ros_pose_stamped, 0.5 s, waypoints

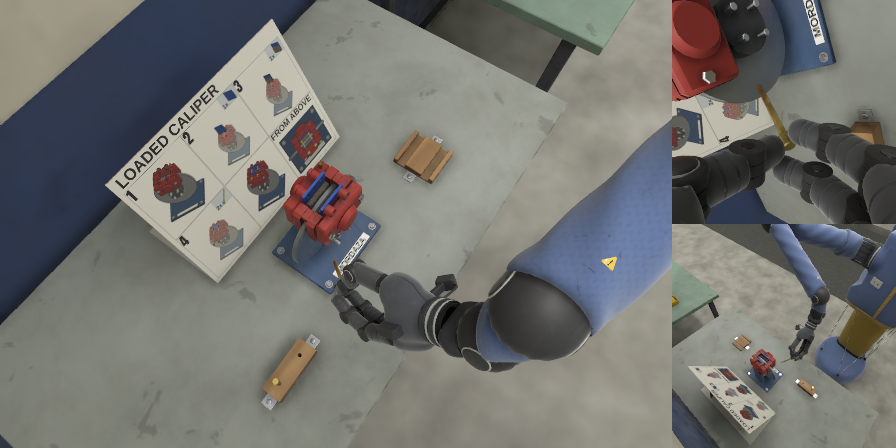R 752 -92 201, 68 15 -72, -72 31 -62, 0, tips 0 -11 175, 15 12 178, -15 2 174. Base. Camera 636 44 926, 27 -27 -92, -73 -68 -1
pose: {position: {x: 0.7522, y: -0.0916, z: 0.2014}, orientation: {x: -0.567, y: 0.733, z: -0.159, w: 0.340}}
gripper: {position: 0.0000}
thumb: {thumb_x: 0.0000, thumb_y: -0.0109, thumb_z: 0.1751}
index: {index_x: 0.0152, index_y: 0.0123, index_z: 0.1781}
middle: {middle_x: -0.0152, middle_y: 0.0021, middle_z: 0.1744}
base: {forward: 0.0000, left: 0.0000, turn_left: 0.000}

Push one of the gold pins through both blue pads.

pose: {position: {x: 0.7460, y: -0.1355, z: 0.2105}, orientation: {x: -0.753, y: 0.526, z: -0.288, w: 0.271}}
gripper: {position: 0.0004}
thumb: {thumb_x: 0.0000, thumb_y: 0.0001, thumb_z: 0.1706}
index: {index_x: 0.0152, index_y: -0.0027, index_z: 0.1721}
middle: {middle_x: -0.0152, middle_y: -0.0006, middle_z: 0.1730}
